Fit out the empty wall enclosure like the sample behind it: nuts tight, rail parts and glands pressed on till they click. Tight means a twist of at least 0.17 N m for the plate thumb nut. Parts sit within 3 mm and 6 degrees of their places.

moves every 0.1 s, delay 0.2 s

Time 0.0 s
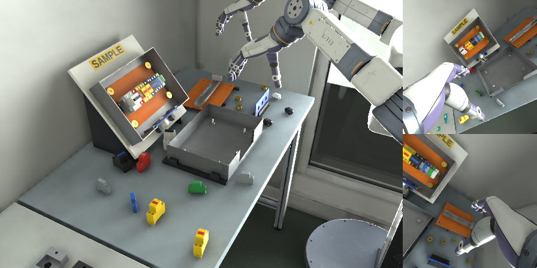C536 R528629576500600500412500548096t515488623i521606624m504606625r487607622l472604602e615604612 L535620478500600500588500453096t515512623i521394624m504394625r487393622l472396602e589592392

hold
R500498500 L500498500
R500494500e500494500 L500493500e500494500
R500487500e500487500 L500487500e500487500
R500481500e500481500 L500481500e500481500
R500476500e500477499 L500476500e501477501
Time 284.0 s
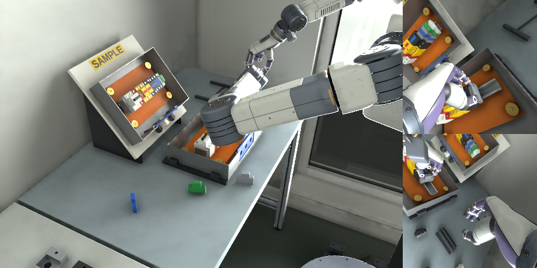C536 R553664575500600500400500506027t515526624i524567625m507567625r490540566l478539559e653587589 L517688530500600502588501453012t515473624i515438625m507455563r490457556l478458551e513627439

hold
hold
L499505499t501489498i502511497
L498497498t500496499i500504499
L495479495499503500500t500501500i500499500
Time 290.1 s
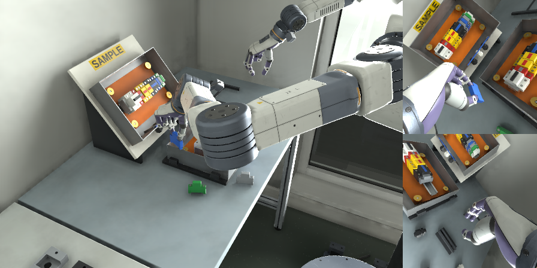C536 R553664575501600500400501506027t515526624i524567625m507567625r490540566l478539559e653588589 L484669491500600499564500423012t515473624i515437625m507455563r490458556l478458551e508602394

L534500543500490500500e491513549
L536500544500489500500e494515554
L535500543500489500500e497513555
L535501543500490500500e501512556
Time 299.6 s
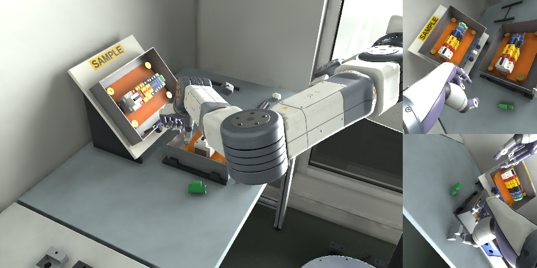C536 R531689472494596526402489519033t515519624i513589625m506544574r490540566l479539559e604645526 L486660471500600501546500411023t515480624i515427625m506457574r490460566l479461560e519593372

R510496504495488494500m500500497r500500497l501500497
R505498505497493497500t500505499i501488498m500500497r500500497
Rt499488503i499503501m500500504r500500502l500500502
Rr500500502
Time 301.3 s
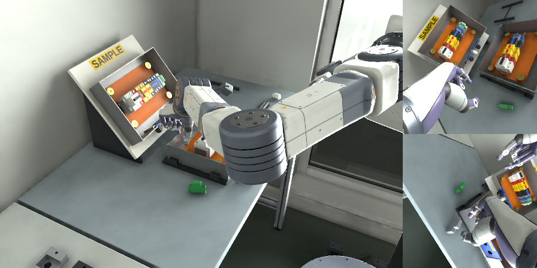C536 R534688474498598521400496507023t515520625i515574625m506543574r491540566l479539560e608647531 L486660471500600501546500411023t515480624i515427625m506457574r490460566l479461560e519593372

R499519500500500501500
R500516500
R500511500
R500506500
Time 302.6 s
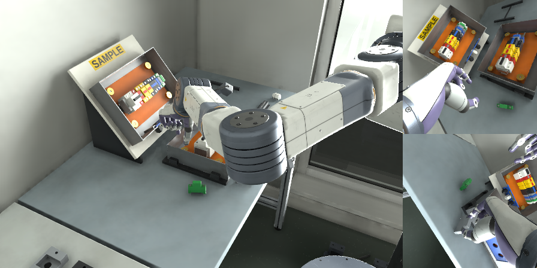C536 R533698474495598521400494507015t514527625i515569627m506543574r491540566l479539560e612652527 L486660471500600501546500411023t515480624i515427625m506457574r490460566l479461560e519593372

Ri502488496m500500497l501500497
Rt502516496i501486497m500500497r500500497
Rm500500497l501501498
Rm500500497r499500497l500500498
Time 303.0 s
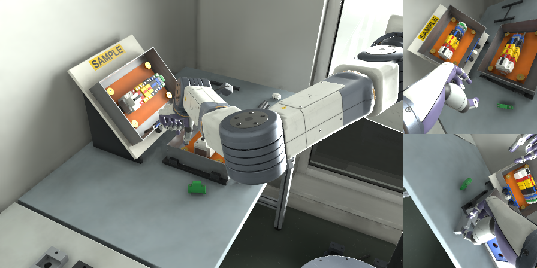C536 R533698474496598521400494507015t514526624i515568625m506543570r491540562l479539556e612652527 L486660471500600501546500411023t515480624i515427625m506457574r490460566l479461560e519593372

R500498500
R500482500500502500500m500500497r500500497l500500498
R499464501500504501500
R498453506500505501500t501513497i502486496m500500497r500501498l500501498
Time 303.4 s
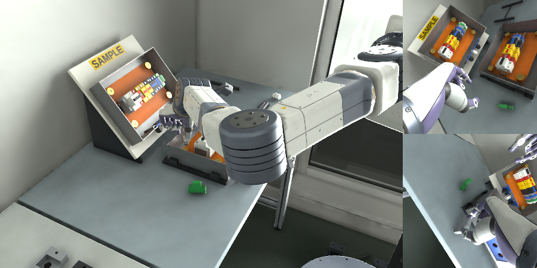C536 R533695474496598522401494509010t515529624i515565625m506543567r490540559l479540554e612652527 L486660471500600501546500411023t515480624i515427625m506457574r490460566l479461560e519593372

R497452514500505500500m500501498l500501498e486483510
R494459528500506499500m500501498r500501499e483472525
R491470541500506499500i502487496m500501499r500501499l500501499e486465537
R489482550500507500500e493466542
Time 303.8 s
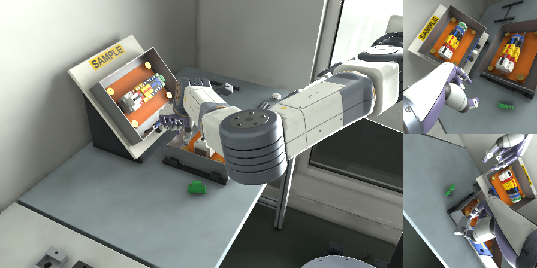C536 R533678478496598521401493515011t515529624i515565625m506544564r490541557l478541552e608648529 L486660471500600501546501411023t515480624i515427625m506457574r490460566l479461560e519593372

R489491553500507500500t501509498i501491498r499501499l500501499e501472539
R490496554500506499500t501506499i501495499r499502499e508482533
R489496554500506500500m500500501r500501500l500500501e512489527
R489497554500506500500r500500501l501499501e513492523
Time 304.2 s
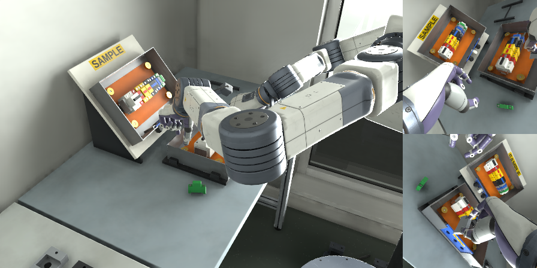C536 R528671502499598522403494525012t515529624i515565625m506545563r490542556l478542551e606633549 L486660471500600501546500411023t515480624i515427625m506457574r490460566l479461560e519593372

R488498555500506500500m500500502e513492521
R489501554500506500500e512493518
R490506551501506500500r500500501l500500501e511495515
R492517538501506501500i501493498e509502508
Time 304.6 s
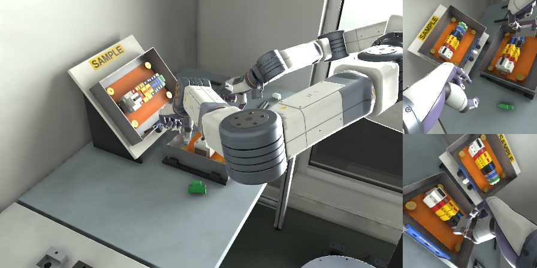C536 R524670522501598521406494533012t515529624i515566625m506545564r490542557l479541552e611631556 L486660471500600501546501411023t515480624i515427625m506457574r490460566l479461560e519593372

R495525524500505501500t501508498i501492498m500500499r500501500
R498519510t501507498i501493498l500500499
hold
R500501499t501506499i501494499m500500501l501500500
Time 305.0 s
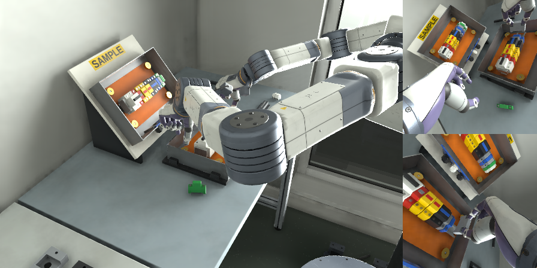C536 R521678536503598522409494540011t515529624i515566625m507545564r490543558l478541552e615632559 L486660471500600501546500411023t515480624i515427625m506457574r490460566l479461560e519593372

Rr500499500
hold
R500500500t500506498
hold
R501499499
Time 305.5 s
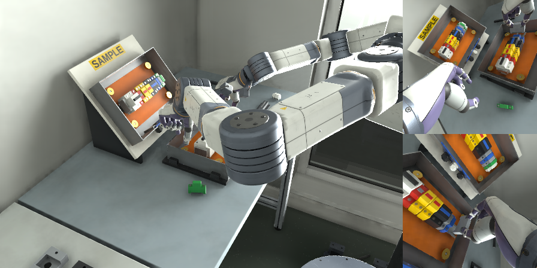C536 R521678536502598522409493540012t515529625i516566626m507545565r490542558l479541552e615632559 L486660471500600501546500411023t515480624i515427625m506457574r490460566l479461560e519593372

hold
hold
hold
R499510499501502499500
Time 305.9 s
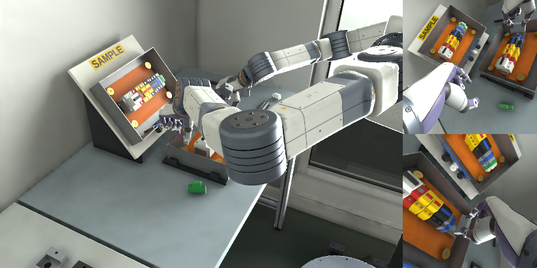C536 R522678536502598522408493540012t515529624i516566626m507545565r490542558l479541552e615632559 L486660471500600501546500411023t515480624i515427625m506457574r490460566l479461560e519593372

R498520497501504499500
R498522495
R499517497500502500500
R500513498
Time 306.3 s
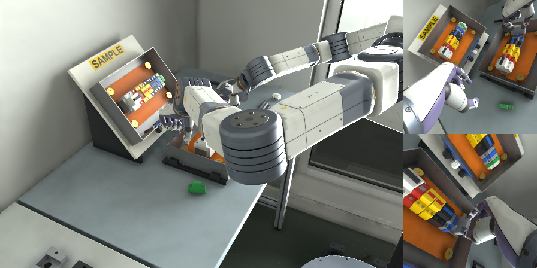C536 R521682536504597522410494542012t515529624i516566626m507545565r490542558l479541552e614634557 L486660471500600500546500411023t515480624i515427625m506457574r490460566l479461560e519593372

R500510500
R500512500
R500515500t502507499i501492498
R501515501t503509498i501491497m500500499r500501499
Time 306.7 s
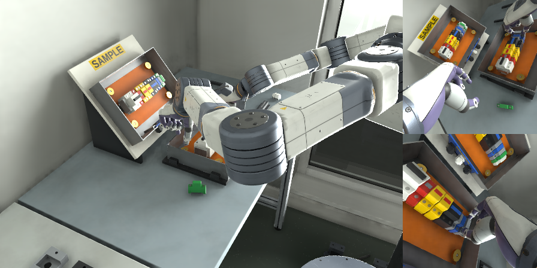C536 R521688535504597522410494544012t514529624i516566626m507545565r490542558l479541552e614636554 L486660471500600501546501411023t515480624i515427625m506457574r490460566l479461560e519593372

Rt503511498i501490497l500500499
Rt503512498i502488497m500500498
Rt503513497i502487497r500500499
Rt503514496i502486496l500501499
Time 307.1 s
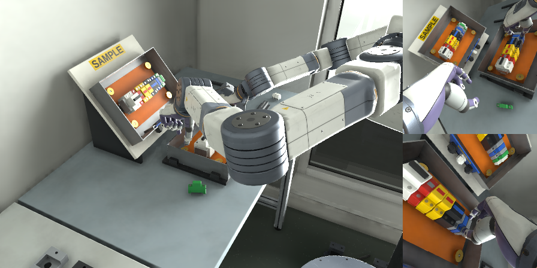C536 R521689534504597522410493544011t513529624i515566625m507545564r490543557l479541552e614637554 L487660471500600501546501411023t515480624i515427625m506457574r490460566l479461560e519593372

R500513502
R500515501 L498501501
R500515501
hold
hold
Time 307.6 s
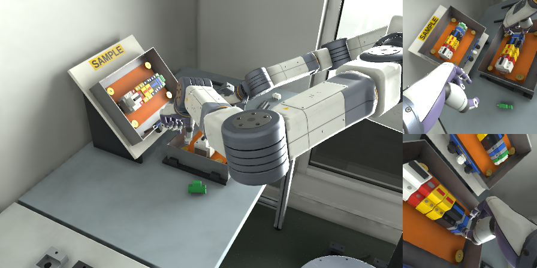C536 R521689534504597522411493544011t513529623i515565625m507545563r490543556l478542551e613637553 L487660470500600501546501411023t515480624i515427625m506457574r490460566l479461560e519593372

R500506502e502498503
R501498503
R501490504
R501482504
R502472504
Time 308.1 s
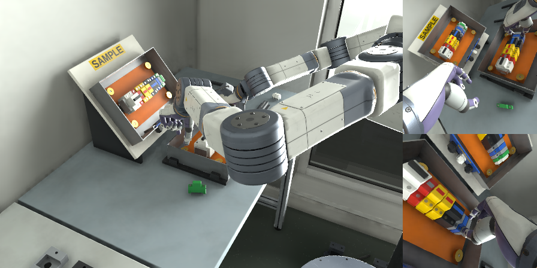C536 R521689535505597522410495544011t514529624i515565625m507545563r490543556l478542551e614636555 L486661471500600500546500411023t515480624i515427625m506457574r490460566l479461560e519593372

R503469503t499515496i502489497
R501482502t500505499i500497499
Rt500492504i499507504m500499512r500497510l501497509
Rt500493503i499505502m500499511r500498509
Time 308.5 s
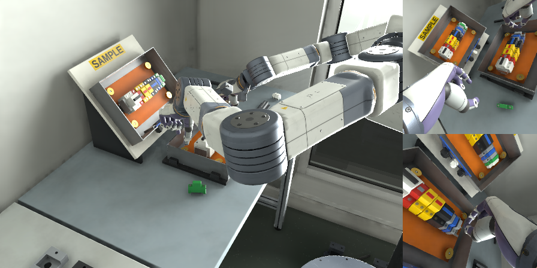C536 R522678536504597522410493544000t515541621i517554622m507544563r490543556l478542551e614632558 L486660471500600501546501411023t515480624i515427625m506457574r490460566l479461560e519593372

Rt500493503i499506502r500499507
Rt500500501i500500501
R500502500496501501500t500504501i500498501
R499506500490502502500t500506500i501495500
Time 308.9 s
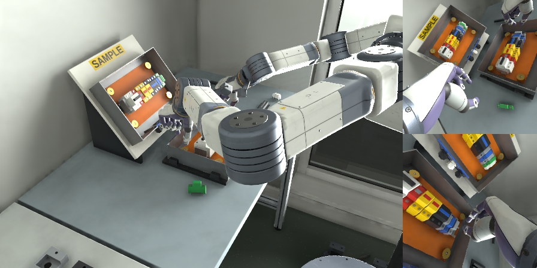C536 R522678536504597522410494544003t515534624i516560625m507543573r490540565l479539559e614632558 L486660471500600501546500411023t515480624i515427625m506457574r490460566l479461560e519593372

R498509500486502503500t500506500i501494500
R498509499485502503500t500505500i501494500
R499509499489502502500i500495500
R500510500t500506498i500495498l500500499
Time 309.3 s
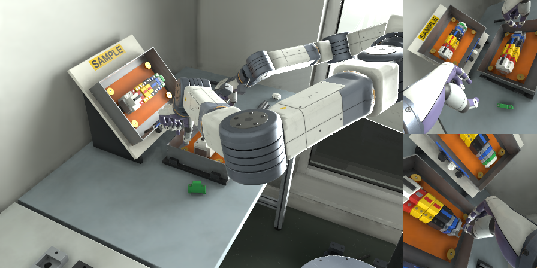C536 R521681536501600508412498547000t515540625i517555626m507543574r490540566l479539560e617635558 L486660471500600501546500411023t515480624i515427625m506457574r490460566l479461560e519593372

R500508499t500511496i501490496m500500497r500500497l500500497
Rt500506498i501496498
Rt500502499i500499500
Ri500501500m500500501r500500501l500500501
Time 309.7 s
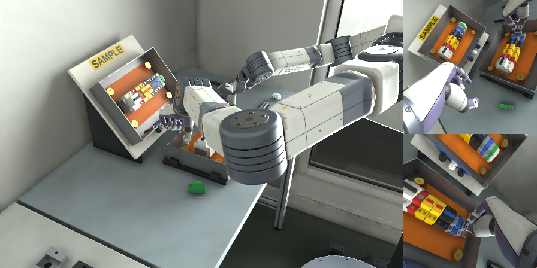C536 R521684535500600501412500548000t515541625i517551625m507544572r490540564l479539558e619637558 L486660471500600501546500411023t515480624i515427625m506457574r490460566l479461560e519593372

Rt500504499i500499500m500500502
Rt501507498i501496499m500500501r500500501
Rt501506498m500500499r500500499l500500499
Rt501506498m500500498
Rm500500498r500501498l500501498
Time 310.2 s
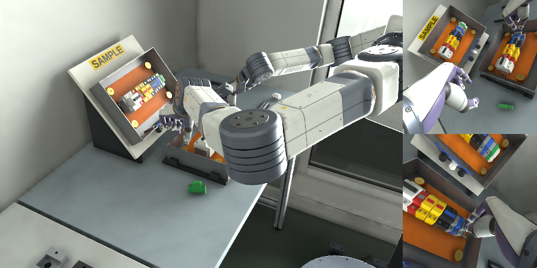C536 R521684535500600501412500548000t515541625i517552626m507544572r490540564l478539558e619637558 L486660471500600501546500411023t515480624i515427625m506457574r490460566l479461560e519593372

Rm500500498
R500501501r500501498
R500502501m500500499l501500499
R500504501t500505498m500500499
R499506501
R499506500
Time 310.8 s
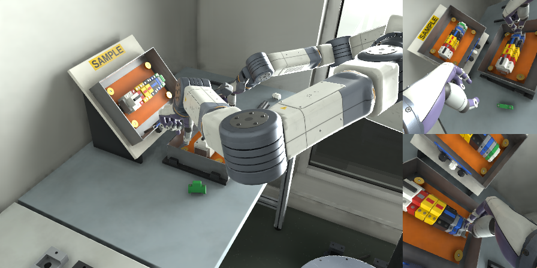C536 R521684535500600501412500548000t515541625i517552626m507544569r490541561l479540555e619637558 L486660471500600501546500411023t515480624i515427625m506457574r490460566l479461560e519593372

R500508500t501509497i501494497
R501510500t501511497i501492497m500501498r499501498l500501498
R501510501i501491497m500500497r499500497
Rm500500497r500501497l500500498
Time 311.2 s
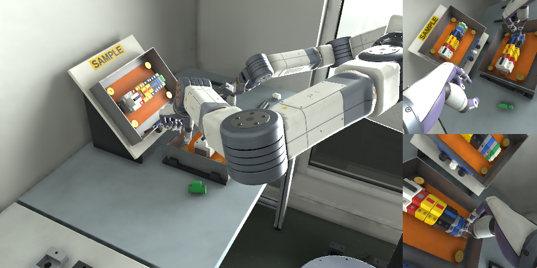C536 R520685535500600501412499548000t515541624i517552626m507544569r491541561l479540555e619638557 L486660471500600501546501411023t515480624i515427625m506457574r490460566l479461560e519593372

Rm500500497r500501497l500501498
Rm500501498
L497502500
R501502501t502505498i501495498m500500501r500500501l501499501 L487510495502501504500
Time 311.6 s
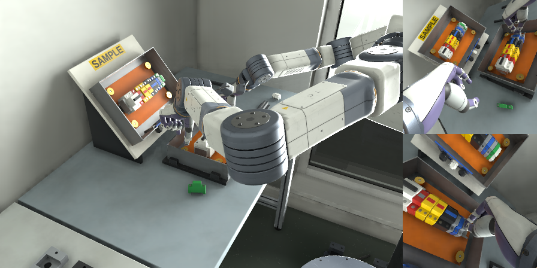C536 R520685535499600501412499548000t514542624i517552626m507544564r490543557l478541552e619638557 L486660471500600501546501411023t515480624i515427625m506457574r490460566l479461560e519593372

R502493502t501493500i499509501m500499505r500500504l501498504 L473522488505501510500
R507484502502495500500t501484500i499515500m500499509r500498508 L465530484507501513500
R515479502504490500500t500485500i498518500m500499508l500499506e511488519 L465530482507502514500
R523483503506486499500t500489500r500499504l500499504 L467528482507502514500
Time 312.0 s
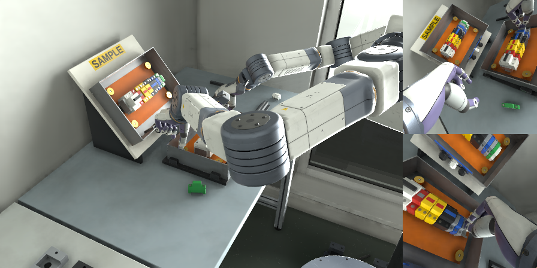C536 R521684536500600501412500547000t515538624i516554626m507544567r490542559l479540554e620637559 L479666468491599505544509411023t515480624i515427625m506457574r490460566l479461560e520594370

R525490504506485499500r500500502 L469527484507501513500
R522496503505487500500l500500501 L473524487506501510500
R516498503504490500500 L480518490505502507500
R512500502503493500500 L484513493504501506500
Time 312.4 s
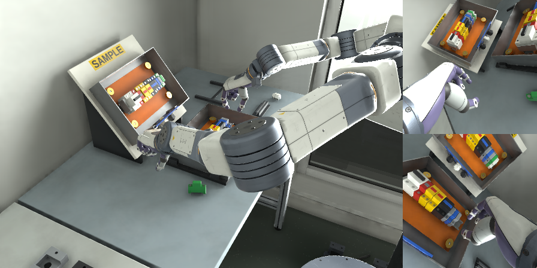C536 R529678537500600508405497531016t515525624i515569626m507543574r490541565l479539559e626634566 L465677462474596514540524411023t515480624i515427625m506457574r490460566l479461560e520596370

R511499502503494500500 L486512493503501505500
R512499501503493500500 L486512493503501505500
R514499502503492500500 L482513492504501507500
R521499504505488501500 L474523487505501509500
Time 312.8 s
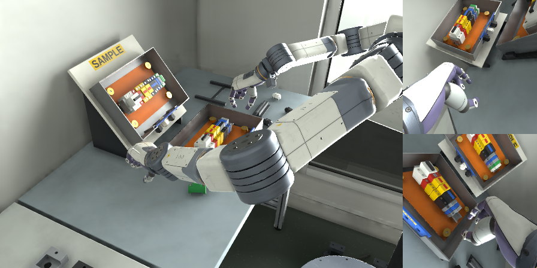C536 R536677538498599514402496518017t515524624i515569626m507543574r490541566l478539559e633632571 L457684459466592522535534412023t515480624i515427625m506457574r490460566l479461560e522605371

R528499505507484501500 L468528484507501512500
R530498505507483502500 L471526485509501513500
R530498505506483503500 L479520488508501511500e512540513
R531499505506483503500 L489510494504500506500
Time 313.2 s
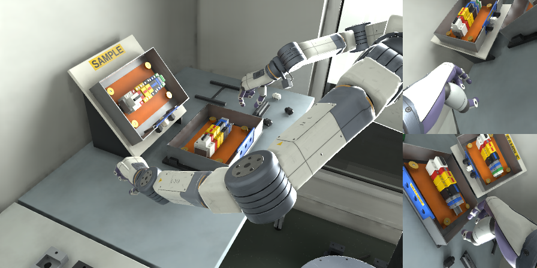C536 R543677540494598521400494502017t515524624i515569626m507543574r490541566l478539559e641630575 L447691455456585529529544415023t515480624i515427625m506457574r490460566l479461560e524617373

R531499505506483503500e536484514
R531499505506483504500
R531499506506483504500
R531499506506483504500
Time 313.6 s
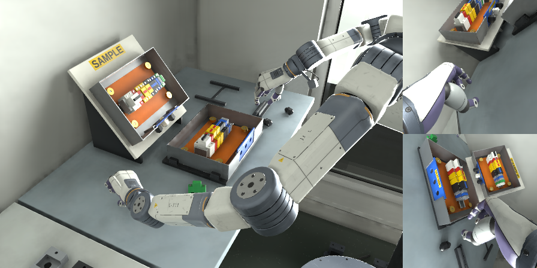C536 R556676542484595527403490476017t515524624i515569626m507543574r490541566l478539559e656626581 L441696451448578535523552418023t515480624i515427625m506457574r490460566l479461560e527628376

R531498506505483505500
R531499506505483505500
R531499506504483505500
R531499506504483506500
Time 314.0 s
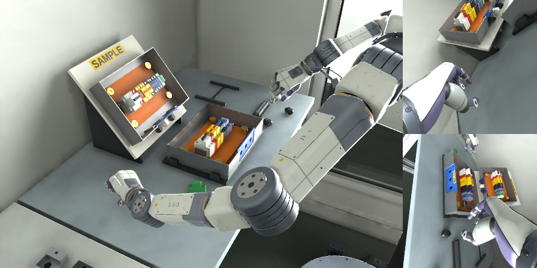C536 R569675544470591530413487452017t515524624i515569626m507543574r490541566l478539559e673618584 L441696452448578535523552418023t515480624i515427625m506457574r490460566l479461560e527628376

R526499506503485505500
R514500503
R504500501
R499501500500500500500
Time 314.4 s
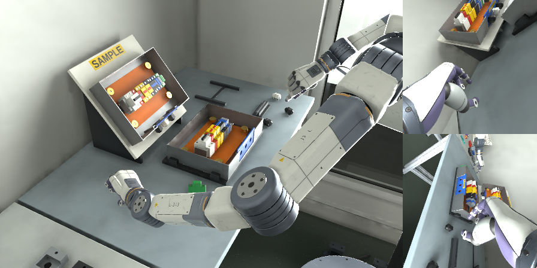C536 R581674546455585526429484431017t515524624i515569626m507543574r490541566l478539559e689607584 L442696452448578535523552418023t515480624i515427625m506457574r490460566l479461560e527628376

R499500500
hold
L499499505501499501500
L495499518504497504500
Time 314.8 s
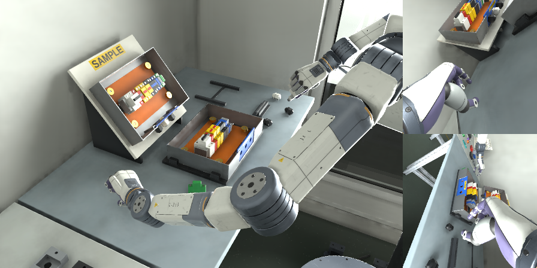C536 R581674546455585526430484431017t515524624i515569626m507543574r490541566l478539559e689608584 L441697452448578535523552418023t515480624i515427625m506457574r490460566l479461560e527628376

L491499529507495505500
L489499534507494506500
L489498534507494506500
L490499533507494506500
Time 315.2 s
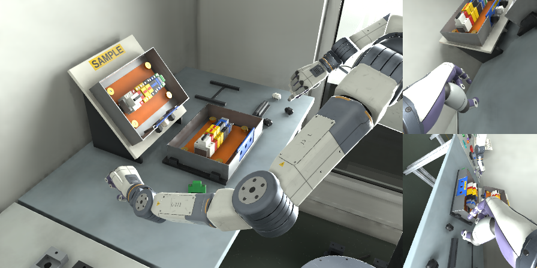C536 R582674546455585526430484431017t515524624i515569626m507543574r490541566l478539559e689608584 L439696458444574537524557422023t515480624i515427625m506457574r490460566l479461560e529634380

L490498533507494506500
L490498534508494506500
L490499534508494507500
L490499533507494507500
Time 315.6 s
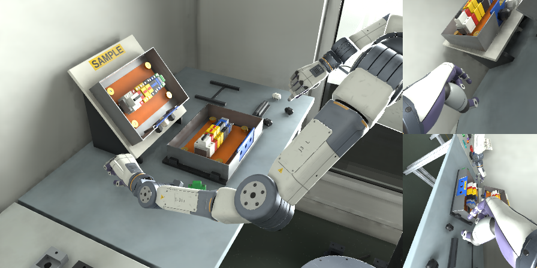C536 R582674546455585526430484431017t515524624i515569626m507543574r490541566l478539559e689608584 L435695473435565539525567430023t515480624i515427625m506457574r490460566l479461560e532647394

L491499528506495505500
L495499516
L499500505501499501500
hold
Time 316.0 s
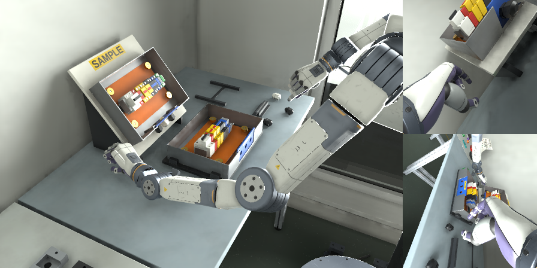C536 R582674546455585526430484431017t515524624i515569626m507543574r490541566l478539559e689608584 L430694486427555540524576440023t515480624i515427625m506457574r490460566l479461560e533654411

hold
hold
hold
L513498497497495495500t500508500i500491500
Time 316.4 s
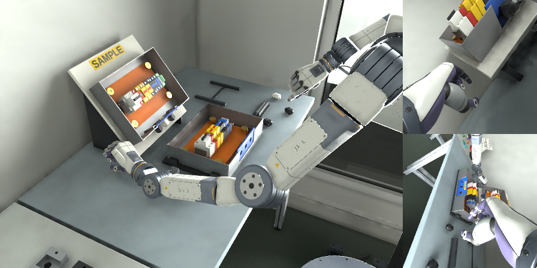C536 R582674546455585526430484431017t515524624i515569626m507543574r490541566l478539559e689608584 L430694487426554540524577441023t515480624i515427625m506457574r490460566l479461560e533654413

L526496494494490490500
L534495490493488488500
L532494489494488488500
L531496490494488487500
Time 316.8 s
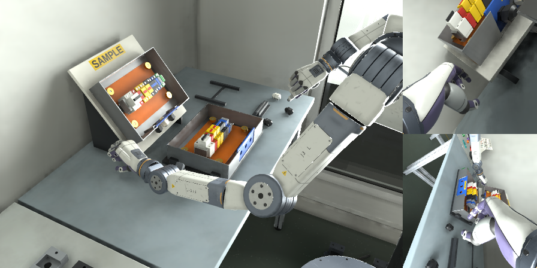C536 R581674546455585526430484431017t515524624i515569626m507543574r490541566l478539559e689608584 L437693486428563530537571440034t515486624i515419625m506456574r490460566l479461560e547663409

L530497490495488487500
L531498490496488487500
L531497490497487486500e534510524
L531496490497487486500e524505513
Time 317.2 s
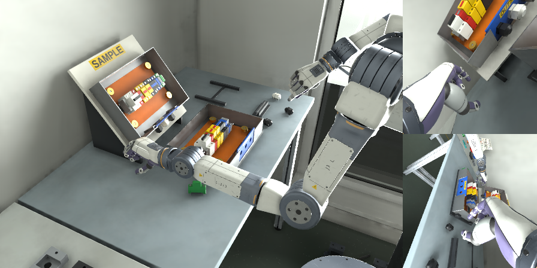C536 R582674546455585526430484431017t515524624i515569626m507543574r490541566l478539559e689608584 L451692480438577513559557443035t515488624i515418625m506456574r490460566l479461560e567672419

L530496490498488486500e517503504
L531497491499488486500e512502498
L530497492500488486500e507501494
L530497491501488485500e503500490
